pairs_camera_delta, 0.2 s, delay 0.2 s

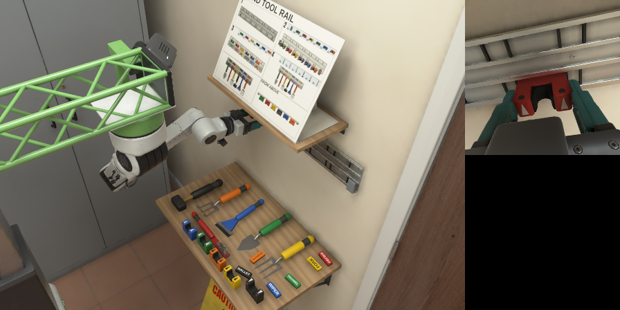R 89 -142 1595, 81 -29 51, 57 55 -60, 69. Base. Camera 1375, 0 -74 -68

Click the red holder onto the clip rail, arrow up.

position x=+1 y=+1 z=+1 rotation rx=+0.0 ry=+0.3 rz=-0.3 grip=+14 | base forward=+0 left=+0 turn_left=+0.0
